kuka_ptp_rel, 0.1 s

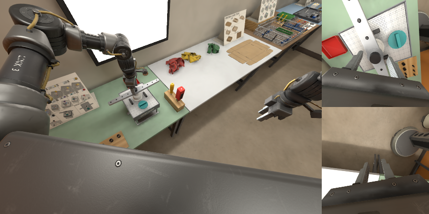R joints 116 64 -123 118 -76 5 -103, 420 -439 1136, 0 0 -100, -90 43 0, 35. L joints 99 27 -122 91 -62 7 -109, 559 249 1054, 0 0 -100, -99 -13 0, 70. Torso joints 922. Base. Camera 118 10 1602, 51 8 -86, 15 -99 0

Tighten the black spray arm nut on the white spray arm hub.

L: PTP_REL {A1 0.94, A2 0.08, A3 0.35, A4 0.50, A5 -0.72, A6 0.61, A7 0.31}
